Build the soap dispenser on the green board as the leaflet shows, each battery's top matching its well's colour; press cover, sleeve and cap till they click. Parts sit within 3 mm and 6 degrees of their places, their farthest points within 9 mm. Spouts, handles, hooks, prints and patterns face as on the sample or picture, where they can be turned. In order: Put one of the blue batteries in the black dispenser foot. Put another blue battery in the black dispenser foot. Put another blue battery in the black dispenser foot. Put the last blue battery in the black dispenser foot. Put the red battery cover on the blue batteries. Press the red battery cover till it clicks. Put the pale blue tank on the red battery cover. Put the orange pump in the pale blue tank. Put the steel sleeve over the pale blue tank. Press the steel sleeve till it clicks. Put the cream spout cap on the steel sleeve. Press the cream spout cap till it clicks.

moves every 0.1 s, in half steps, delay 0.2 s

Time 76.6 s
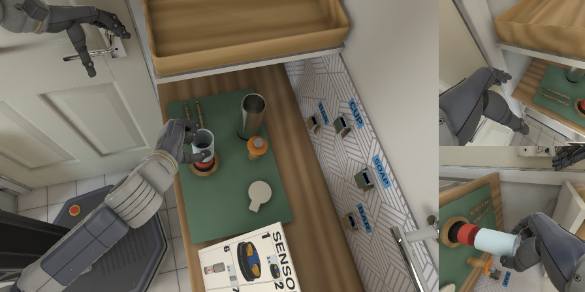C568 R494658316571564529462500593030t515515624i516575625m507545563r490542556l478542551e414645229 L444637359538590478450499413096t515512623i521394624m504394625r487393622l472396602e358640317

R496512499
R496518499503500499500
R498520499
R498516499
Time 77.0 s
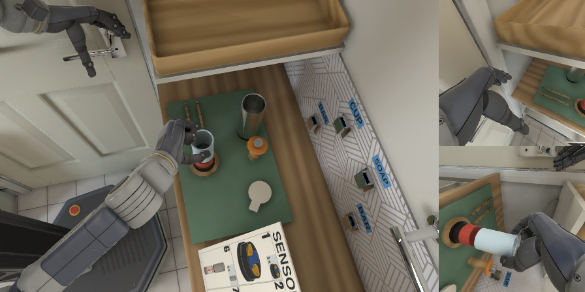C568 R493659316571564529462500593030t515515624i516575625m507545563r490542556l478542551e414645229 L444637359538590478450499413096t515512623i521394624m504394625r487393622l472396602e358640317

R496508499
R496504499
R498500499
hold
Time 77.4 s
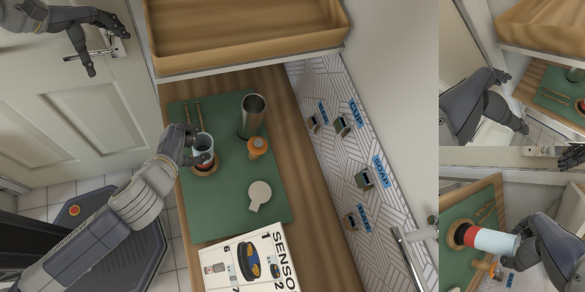C568 R493663316572563529463499593030t515515624i516575625m507545563r490542556l478542551e413645228 L444637359538590478450499413096t515512623i521394624m504394625r487393622l472396602e358640317

Rt502513498r500501500
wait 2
Rt501506499i500494499
Rt499500500i500499500r500499500
Rt500498500i500502500
Rt500497500i500503500
Rt500497500i500504500
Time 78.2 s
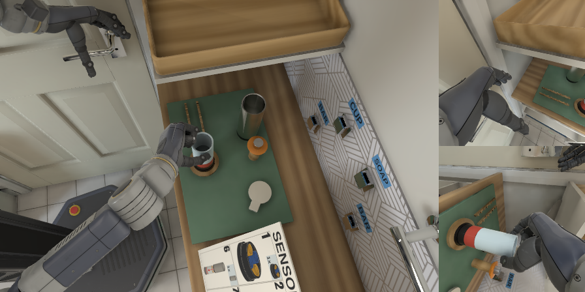C568 R493663316572563529462500593032t515514624i515576625m507545563r490542556l478542551e413645228 L444637359538590478450499413096t515512623i521394624m504394625r487393622l472396602e358640317

Rt500493500i500508500m500499503r500499502l500499501
Ri500509500m500499507r500497503l501497503
Rm500498507r500499506l500499504
Rm500500506l500499503
Rm500500505r500500503l500501504
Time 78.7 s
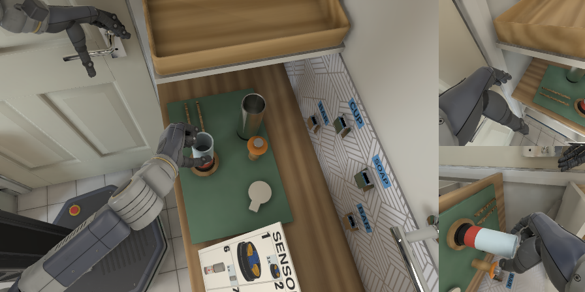C568 R493663316572563529462500593041t515508624i515584625m507544566r490541558l478540552e413645228 L444637359538590478450499413096t515512623i521394624m504394625r487393622l472396602e358640317

R496496499r500500502l501499504
R493490495r500500502l501499504
R493482495r500500502
R495472496r500500502
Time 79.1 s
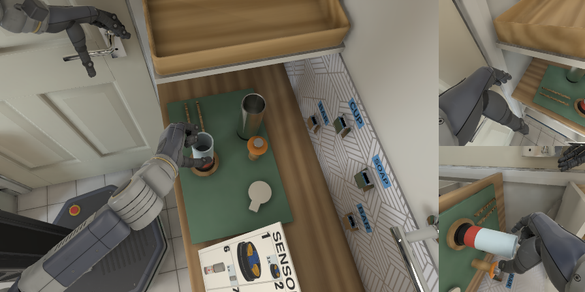C568 R493663316572563529462500593044t515506624i515587625m507543573r490540563l478540556e413645228 L444637359538590478450499413096t515512623i521394624m504394625r487393622l472396602e358640317

R518468505r500500502
R561474515497502501500
R596492517
R609514511499500502500
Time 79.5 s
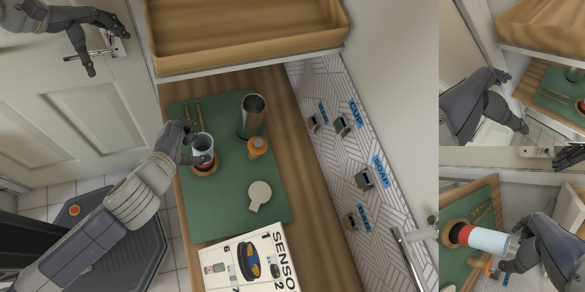C568 R494658316572563529462500593044t515506624i515587625m507543574r490540565l479539559e414645229 L444637359538590478450499413096t515512623i521394624m504394625r487393622l472396602e358640317

R595530502e559492542
R569536494
R538530495
R517516494
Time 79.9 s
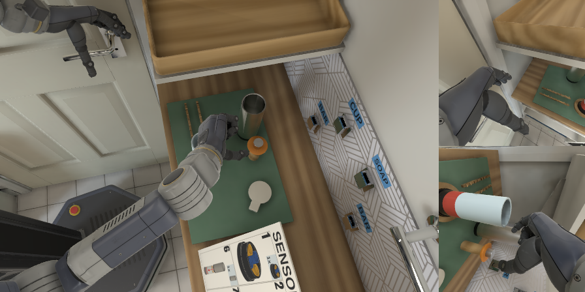C568 R514659319571564528463500593044t515506624i515587625m507543574r490540566l479539560e430644240 L444637359538590478450499413096t515512623i521394624m504394625r487393622l472396602e358640317

R505506498
hold
hold
R498500499
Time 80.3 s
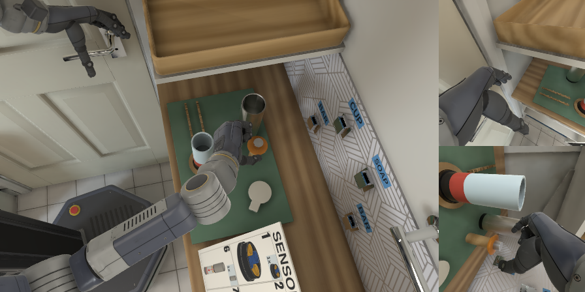C568 R522665318571564528463500593044t515506624i515587625m507543574r490540566l479539560e433643242 L444637359538590478450499413096t515512623i521394624m504394625r487393622l472396602e358640317

hold
hold
R502504501t500504500i500496500
R506510502t500512500i500488500
R513518505i500488500
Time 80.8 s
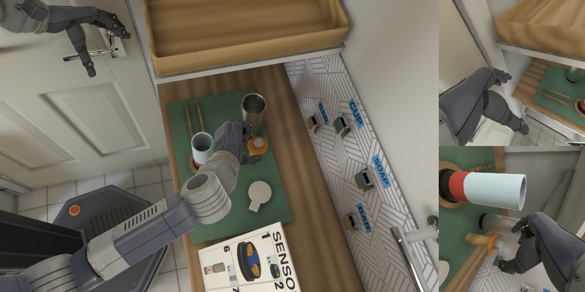C568 R522665318571564528463500593044t515506624i515587625m507543574r490540566l479539560e433643242 L444637359538590478450499413096t515512623i521394624m504394625r487393622l472396602e358640317

R518524509t500505500i500498500
R514524508t500506499i500494499r500500499l500500499
R509518504t500499500i500497500r500501500l501500500
R506512500t500503500r500501500l501500500
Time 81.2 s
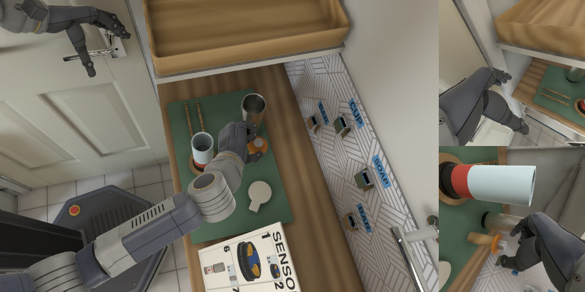C568 R525669319571564528463500593029t515516624i515577625m507543574r490540566l479539560e435643243 L444637359538590478450499413096t515512623i521394624m504394625r487393622l472396602e358640317

R503506499t501507499i501493499
R500502500t501519497i502482496m500500497r500500497l500500498
Rt500502500i500497500m499500500r500499500l499500500
Rt499494501i499507501l500500501
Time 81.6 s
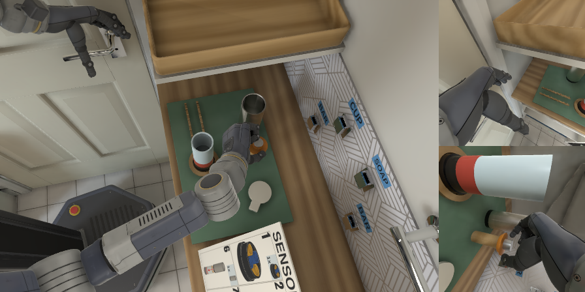C568 R527672320571564528463500593023t515520624i515572625m507543574r490541566l479539559e437642244 L444637359538590478450499413096t515512623i521394624m504394625r487393622l472396602e358640317

Rt499491502i498511502m500500502
Rt500501501i499499501
Rt501506500i500496500
Rt500508500i500494500
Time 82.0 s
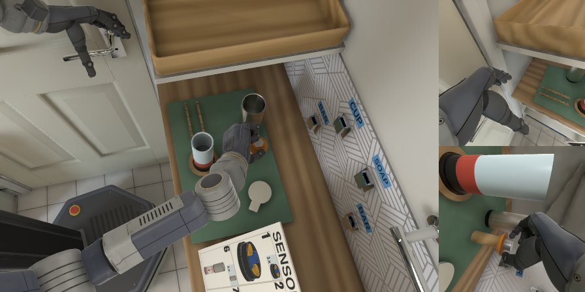C568 R527672320571564528463500593021t515521624i515572625m506543574r490540566l479539560e437642244 L444637359538590478450499413096t515512623i521394624m504394625r487393622l472396602e358640317

Rt500506500i500494500
Rt500505500
Rt500505500i501494500
Rt500502499i501496499
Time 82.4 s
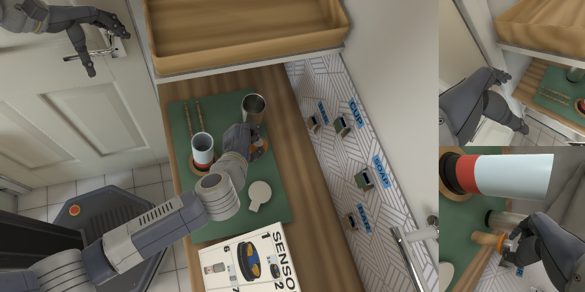C568 R527672320571564528463500593012t515528625i515567626m507543574r490540566l479539560e437642244 L444637359538590478450499413096t515512623i521394624m504394625r487393622l472396602e358640317

Rt500506498i501492498m500500499r500501499l500500499
Rt501509497i501490497m500500497r500500497l500500497
R499492497l501500497
R498482499t501510498m500500497r500500497
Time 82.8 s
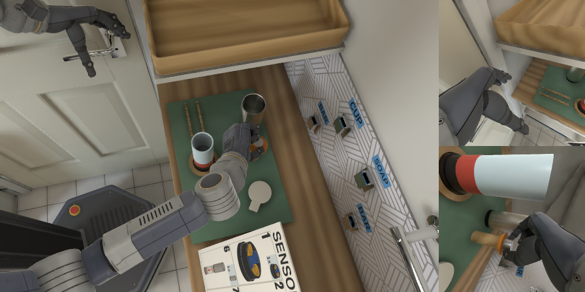C568 R527672320571564528463500593010t515529625i515564626m507543574r490540566l479539560e437642244 L444637359538590478450499413096t515512623i521394624m504394625r487393622l472396602e358640317

R498468499m500500497r500500497l501501497
R498454499m500500497r500500497
R498446499
R498444499m500500497r500500497l500500498
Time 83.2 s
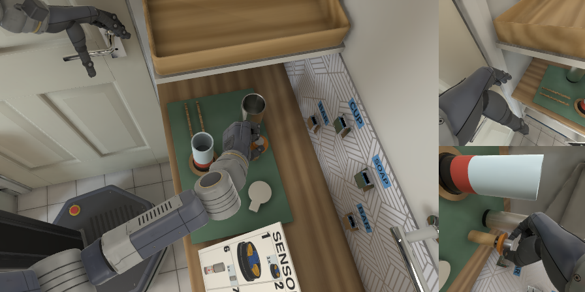C568 R527670320571564528463500593009t515530624i515564626m507544571r490540562l479539557e437642244 L444637359538590478450499413096t515512623i521394624m504394625r487393622l472396602e358640317

R496444499
R491442496
R471436493498498499500m500500497r500501498l500501498
R446430490
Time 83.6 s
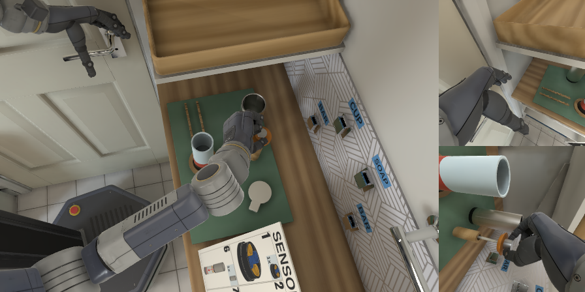C568 R527658320571564528463500593009t515530625i515564626m507544567r490540559l479540554e439642245 L444637359538590478450499413096t515512623i521394624m504394625r487393622l472396602e358640317

R425432489
R413440486501500498500m500501498r499501499l500501499
R406452488
R409468491
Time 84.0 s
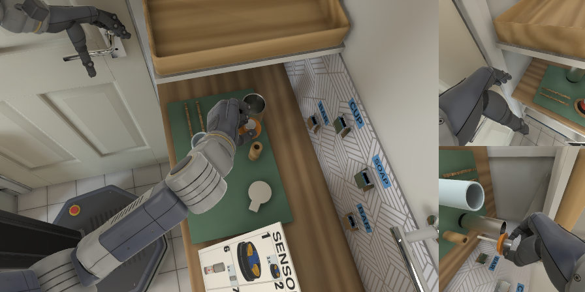C568 R519644319571564528462501593009t515530625i515564626m507544564r491541557l479541552e436643244 L444637359538590478450499413096t515512623i521394624m504394625r487393622l472396602e358640317

R426488493501500503500r500502500
R445504494
R468508494
R486504497
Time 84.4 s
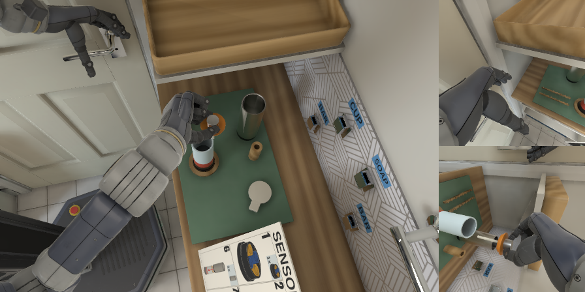C568 R497635316571564529462501593009t515530625i515564626m507545562r490542556l478542551e427645238 L444637359538590478450499413096t515512623i521394624m504394625r487393622l472396602e358640317

R494502500
hold
hold
hold
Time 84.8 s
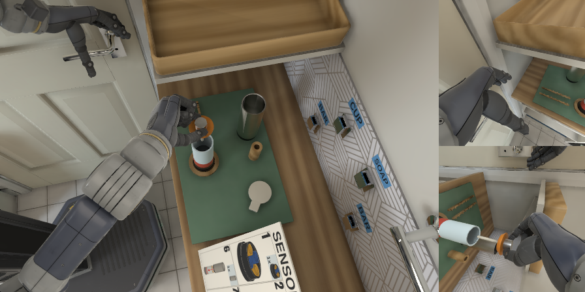C568 R493637316571564529462500593009t515530625i515564626m507545562r490543556l478542551e423645236 L444637359538590478450499413096t515512623i521394624m504394625r487393622l472396602e358640317

R499512497
R499526497
R499544497
R497556497
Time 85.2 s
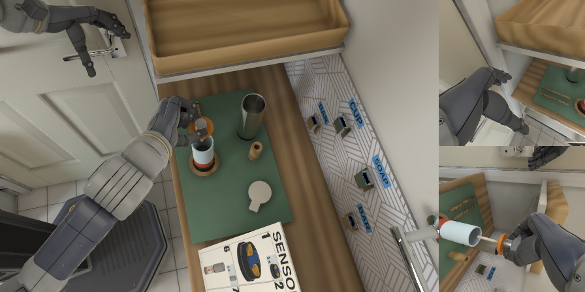C568 R493639316571564529462500593009t515530625i515564626m507545562r490543556l478542551e423645235 L444637359538590478450499413096t515512623i521394624m504394625r487393622l472396602e358640317

R497556497
R499548497
R499538497
R499528497
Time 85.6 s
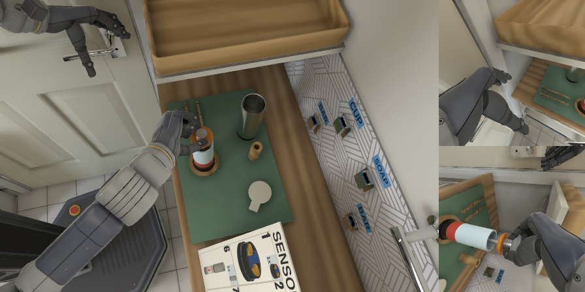C568 R493650316571564529462500593009t515530625i515564626m507545562r490543556l478542551e417645231 L444637359538590478450499413096t515512623i521394624m504394625r487393622l472396602e358640317

R498516499
R498508499
R496504499
hold
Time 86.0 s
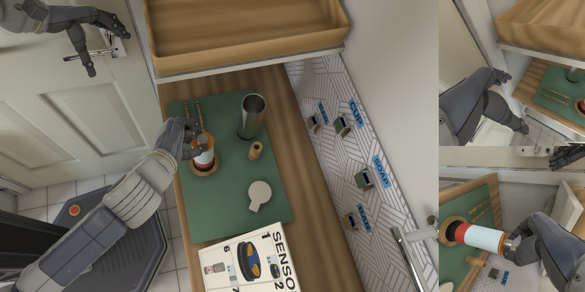C568 R493656315571564529462500593009t515530625i515564626m507545562r490543556l478542551e415645230 L444637359538590478450499413096t515512623i521394624m504394625r487393622l472396602e358640317

hold
Rt500507498i501493498
Rt500502499i500498499
Rt500499500i500501500
Rt500498500i500502500
Rt500497500i500503500
Rt500496500i500504500
Rt500492500i500508500m500499505r500499502l500499504
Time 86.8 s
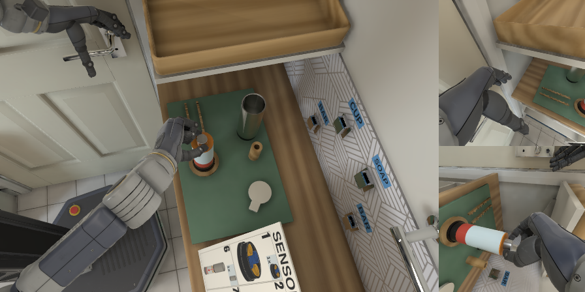C568 R493656315571564529462500593012t515528625i515566626m507545562r490543556l478542551e415645230 L444637359538590478450499413096t515512623i521394624m504394625r487393622l472396602e358640317

Rt500494500i500506500m500499506r500498506l500499503
Rm500500506r500499505l501498506
Rm499500506r500499502l500500503
Rm499500506r500500502l500500503
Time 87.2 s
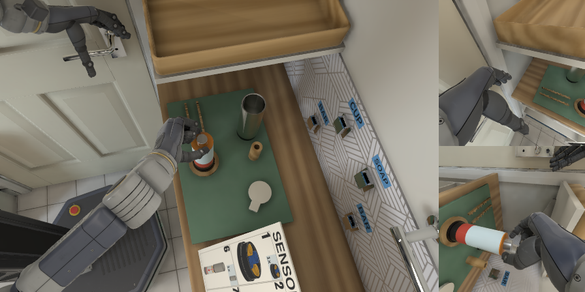C568 R493656315571564529462500593022t515521625i515573626m507544566r490542559l478541553e415645230 L444637359538590478450499413096t515512623i521394624m504394625r487393622l472396602e358640317

R494492498r500500502l500500502
R493486497m500500502r500500502
R493476497500498500500r500500502
R502470501500494500500r500500502l500500501
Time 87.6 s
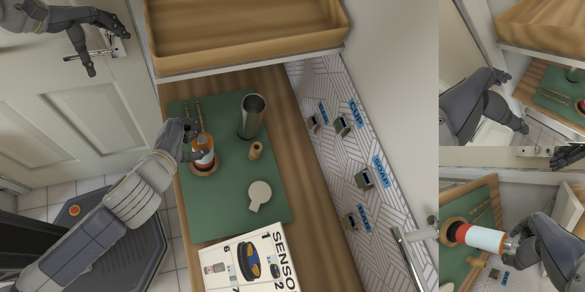C568 R493656315571564529462500593023t515520625i515574626m506543573r490541563l478540558e415645230 L444637359538590478450499413096t515512623i521394624m504394625r487393622l472396602e358640317

R539476517500480500500
R576484535500464500500r500499501
R597494548500456500500r500499501l501499501
R598504552500454500500e626462574
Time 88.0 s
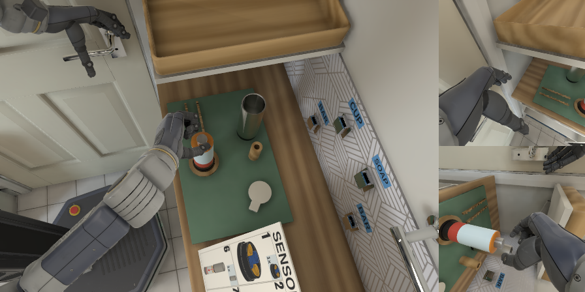C568 R495651317569564534456500590023t515520625i515574626m506543574r490541565l478540559e420645234 L444637359538590478450499413096t515512623i521394624m504394625r487393622l472396602e358640317

R578506547500458500500
R553506540500466500500
R528504523500478500500
R508502512500488500500
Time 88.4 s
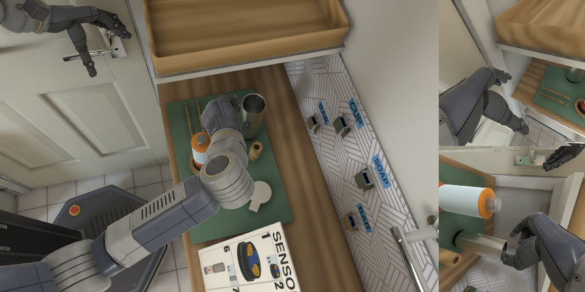C568 R515651329554564555429500570023t515520625i515574626m506543574r490540566l479539560e446638249 L444637359538590478450499413096t515512623i521394624m504394625r487393622l472396602e358640317

R501500503
R500498500
hold
hold
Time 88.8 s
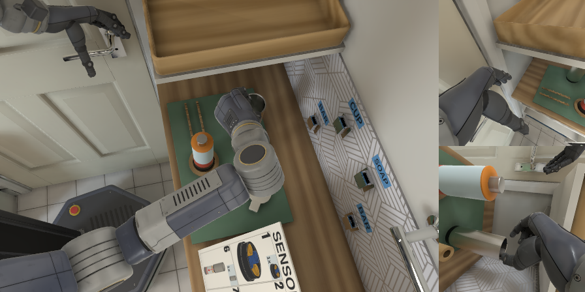C568 R519652333547564560421500561023t515520625i515574626m506543574r490540566l479539560e454634252 L444637359538590478450499413096t515512623i521394624m504394625r487393622l472396602e358640316

R498500499
hold
R498502499
hold
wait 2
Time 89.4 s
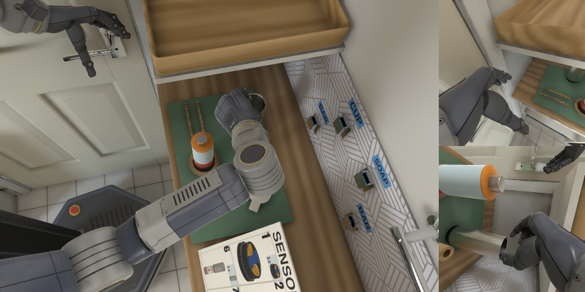C568 R519652333547565560421500562023t515520625i515574626m506543574r490540566l479539560e454634252 L444637359538590478450499413096t515512623i521394624m504394625r487393622l472396602e358640316

Rt500499500i500501500m500500501
Rt500492501i501509501m499501512
Rt500481501i504520501m499509532
Rt500473499i507527499m498538547
Rt500476498i506521498m501560537
Ri505511497m501547517
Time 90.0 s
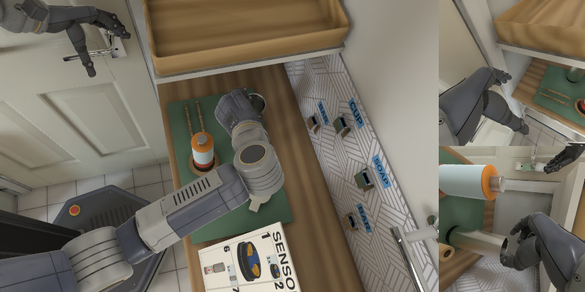C568 R519652333547565560421500562037t515512626i516584627m505544589r490540566l479539560e454634252 L444637359538590478450499413096t515512623i521394624m504394625r487393622l472396602e358640316

Rm502529502
hold
Rt500499500
Rm500501500
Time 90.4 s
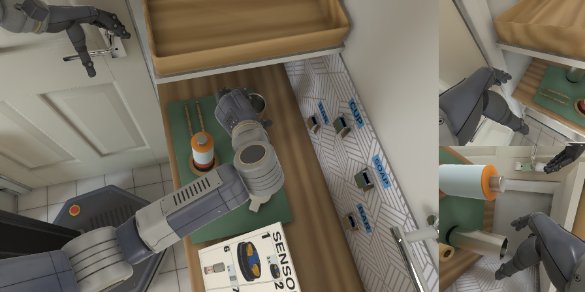C568 R519652333547565560421500562096t515489623i523602625m506601626r490540566l479539560e454634252 L444637359538590478450499413096t515512623i521394624m504394625r487393622l472396602e358640317

hold
hold
R501506503t500509502i500495500m500493500
R503514508i500491500m500488500
R508526514t500508501m500489500
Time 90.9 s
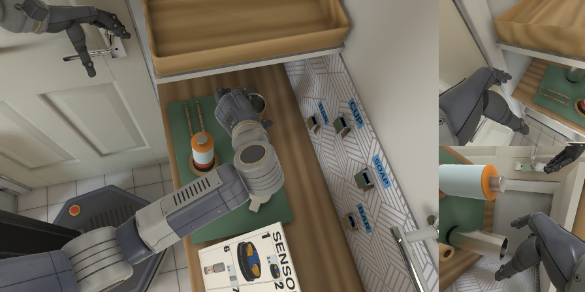C568 R519652333547565560421500562096t515488623i524601626m507606626r490540566l479539560e454634252 L444637359538590478450499413096t515512623i521394624m504394625r487393622l472396602e358640317

R513534516t500504500m500496500
R513532516t500503500m500497500
R508526512t500503500
R503518508t500506501i500498500m500497500l500500499
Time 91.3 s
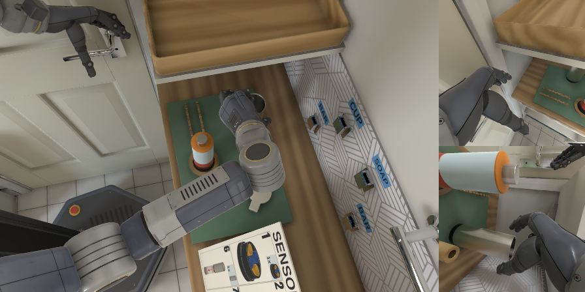C568 R522659336547565560421500562080t515498625i523592626m507595626r490540566l479539560e455632254 L444637359538590478450499413096t515512623i521394624m504394625r487393622l472396602e358640317

R502508505t500501500i500500499m500499500l500501500
Rt500506500i500497500m500496499r500500499l500500499
Rt501517500i500492500m500491499r500500497l500500498
Rt500499499i500501500m500501500r500500501l500499500
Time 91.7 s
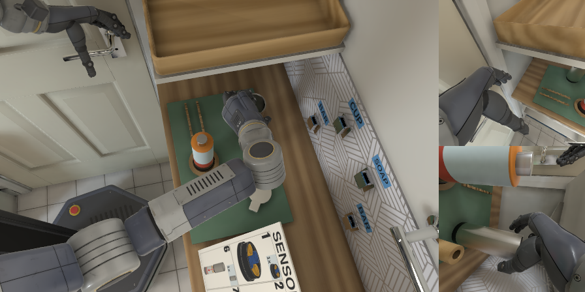C568 R523662338547565560421500562075t515502625i523591625m506592625r490540566l479539559e457631255 L444637359538590478450499413096t515512623i521394624m504394625r487393622l472396602e358640316

Rr500500501l500500501
hold
hold
hold
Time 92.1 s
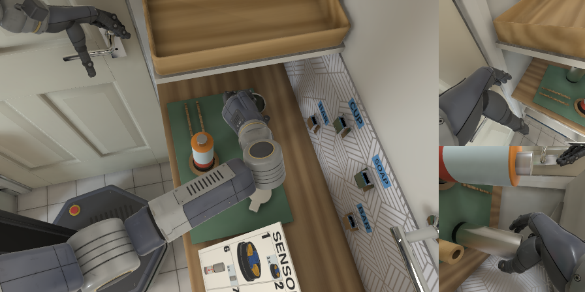C568 R523662338547565560421500562072t515504624i523591625m506591625r490540566l479539559e457631255 L444637359538590478450499413096t515512623i521394624m504394625r487393622l472396602e358640316

hold
R499498497
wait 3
Rt500507500i500494500m500495500
hold
Rt500507500i500495500m500495500
Rt500506500i500495500m500495500
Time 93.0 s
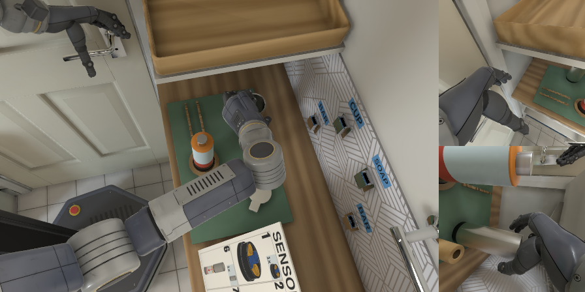C568 R523662338547565560421500562073t515503624i523590625m506591625r490540566l479539560e457631255 L444637359538590478450499413096t515512623i521394624m504394625r487393622l472396602e358640316

Rt500505500i500495500m500495500
Rt500505500i500495500m500495500
Rt500504500i500495500m500495500
Rt500499500i501500500m500495500
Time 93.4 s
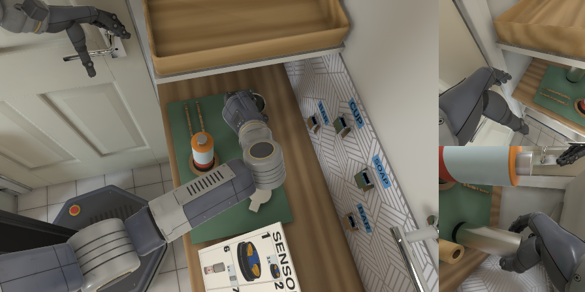C568 R523662338547565560421500562059t515511624i523584625m506585625r490540566l479539560e457631255 L444637359538590478450499413096t515512623i521394624m504394625r487393622l472396602e358640316

Rt500503500i500499500m500499500
Rt501511499i500496500m500497499r500500498l500500498
Rt501518498i499492499m500494498r500500497l501500497
Rt501518498i499492499m500492498r500500497
R496496499t501518498i499490499m500491498r500500497l501501497
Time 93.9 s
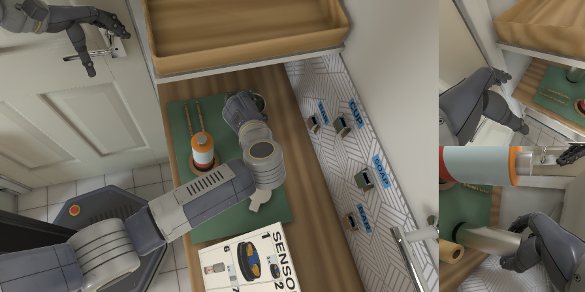C568 R523662338547565560421500562053t515513624i524581625m506581625r490540565l478539559e457631255 L444637359538590478450499413096t515512623i521394624m504394625r487393622l472396602e358640316

R496492499r500500497
R496484494503498499500r500500497l500500498
R492472486506494496500r500500497l500500498
R486454475508492495500
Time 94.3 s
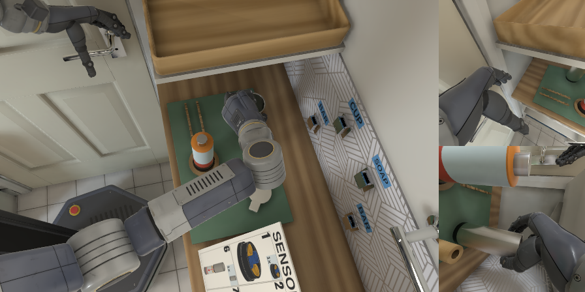C568 R523661338547564560421500562052t515514624i524581625m507581625r490540561l479540555e457631255 L444637359538590478450499413096t515512623i521394624m504394625r487393622l472396602e358640316

R478436462511488493500r500501497l500501498
R473424453511488493500
R470418454508492495500
R469416458504496500500r499501499l500501499
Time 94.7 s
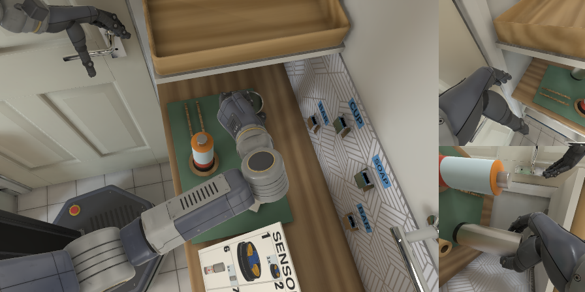C568 R520650332545558568417500556052t515514624i524580625m507581625r490540558l479540553e455633252 L444637359538590478450499413096t515512623i521394624m504394625r487393622l472396602e358640316

R467414462
R465416463497504503500
R460416465492508503500r500502499l500501499
R447428469490508505500
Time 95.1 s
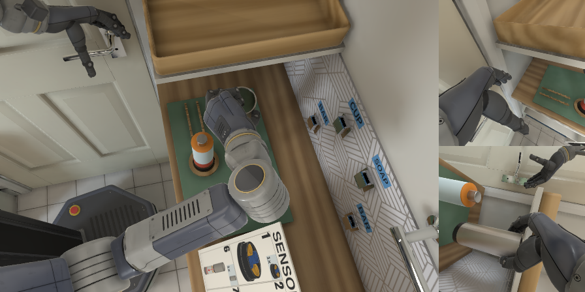C568 R513632323544556570416499554052t515514624i524580625m507581625r490541557l478541552e453635249 L444637359538590478450499413096t515512623i521394624m504394625r487393622l472396602e358640316

R437446474489510507500
R434472481491510507500
R442496491494506504500
R457510494
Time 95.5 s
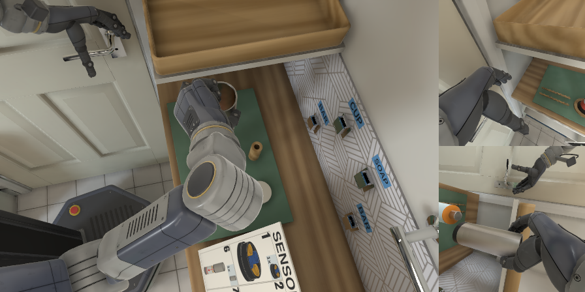C568 R503619317547562563419500559052t515514624i524580625m507581625r490543556l478542551e452635248 L444637359538590478450499413096t515512623i521394624m504394625r487393622l472396602e358640317

R476508495
R490504498500500500500
hold
hold
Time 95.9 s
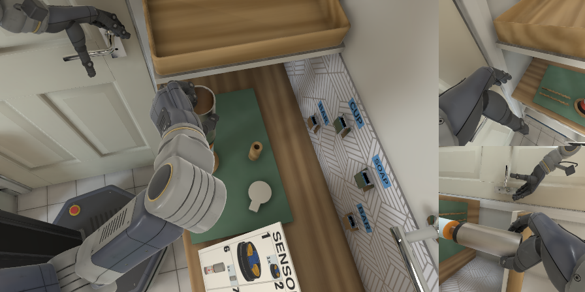C568 R494620315547564560421500562052t515514624i524580625m507581625r490543556l478542551e447638247 L444637359538590478450499413096t515512623i521394624m504394625r487393622l472396602e358640317

hold
R498508499497500501500
R498518499
R498528499
R500536500
